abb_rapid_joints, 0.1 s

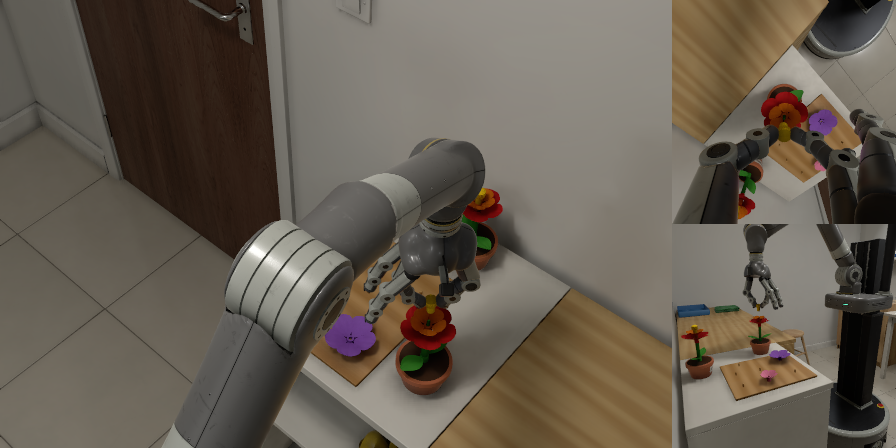R joints 14 27 18 93 -29 71 -140, 631 0 235, 0 0 -100, -61 79 0, 12, tips 0 -19 175, 30 95 176, 0 17 178, -30 95 176. Torso joints 757. Base. Camera -111 -392 1337, 52 41 -75, 61 -79 -1
MoveAbsJ [13.6,27.4,17.9,93.1,-29.2,71.4,-140.1], vmax, fine, tool0;
g_MoveTo 12.5;
Set_thumb [0.0,-18.6,174.8];
Set_index [30.3,94.6,176.4];
Set_middle [0.0,17.2,177.6];
Set_ring [-30.3,94.9,176.1];
Set_torso [756.9];
Set_base [0.0,0.0,0.0];

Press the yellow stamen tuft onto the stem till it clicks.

MoveAbsJ [13.4,27.4,17.8,93.0,-29.4,71.5,-140.0], vmax, fine, tool0;
g_MoveTo 0.0;
Set_thumb [0.0,2.0,165.1];
Set_index [30.3,94.6,176.1];
Set_middle [0.0,-17.5,159.4];
Set_ring [-30.3,95.0,176.1];
Set_base [0.1,0.0,0.0];
